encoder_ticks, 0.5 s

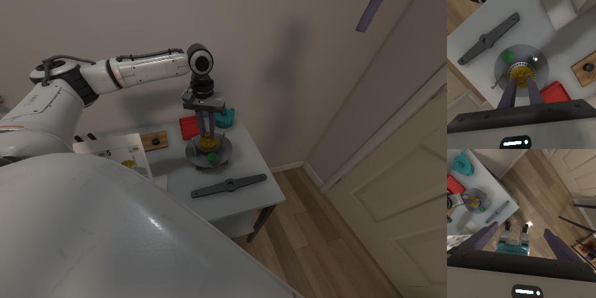R joints 147 -3 -124 46 153 -110 42, 439 -31 1335, 0 0 -100, 0 -100 0, 128. L joints 86 64 -83 102 89 -94 -118, 450 341 974, -1 0 -100, -41 91 0, 27. Torso joints 397. Base. Head 35 48. Camera 134 45 1364, 55 38 -74, 57 -82 0
3721,2013,636,2566,3789,796,2525,128,3026,2775,1105,3209,3066,979,708,27,397,0,0,2048,2446,2594

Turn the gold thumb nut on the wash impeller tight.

3721,2014,636,2566,3789,796,2525,128,3036,2777,1093,3212,3063,984,402,37,397,0,0,2048,2445,2594
